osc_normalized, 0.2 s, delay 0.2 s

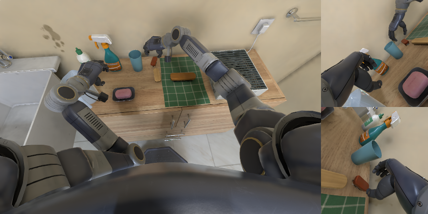R 693 -16 879, 38 5 -92, 28 94 17, 51, tips 15 14 125, 21 80 126, 4 80 125, -13 81 122, -27 83 109. L 489 221 953, 48 1 -88, -84 30 -46, 43, tips 15 -18 124, 21 -76 125, 4 -76 125, -12 -77 122, -27 -79 109. Base. Head -5 64. Camera 95 -6 1396, 43 -4 -90, -9 -100 0

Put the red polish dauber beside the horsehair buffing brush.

[0.008, 0.004, -0.161, 0.000, 0.000, 0.000, -0.08, 0.000, 0.000, 0.000, 0.000, 0.000, 0.000, 0.000, 0.000, 0.000, 0.000, 0.000, 0.000, 0.000, 0.000, 0.000, 0.000, 0.000, 0.000, 0.000, 0.000, 0.000, 0.09, 0.000, 0.000, 0.000, 0.000, 0.000, 0.000, 0.000, 0.000, 0.000, 0.000, 0.000, 0.000, 0.000, 0.000, 0.000, 0.000, 0.000, 0.000, 0.000, 0.000]
